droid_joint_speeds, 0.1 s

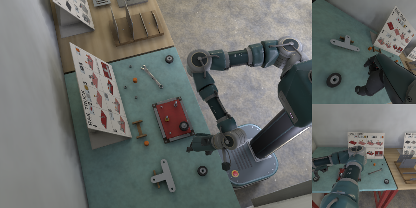R joints 85 15 -100 113 50 -103 123, 469 46 82, 0 0 -100, 90 -44 1, 43, tips 14 7 124, 15 86 125, 6 44 74, -10 39 65, -22 40 57. Torso joints 718. Base. Camera 730 291 1245, -12 -40 -91, -96 29 0

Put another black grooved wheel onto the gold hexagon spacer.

[-0.14, -0.51, -0.07, -0.47, -0.05, 0.02, 0.10, 0.55, 0.000, 0.000, 0.000, 0.000, 0.000, 0.000, 0.000, 0.000, 0.000, 0.001, 0.011, 0.011, 0.000, 0.000, 0.000, -0.001, 0.000, 0.000, 0.00]
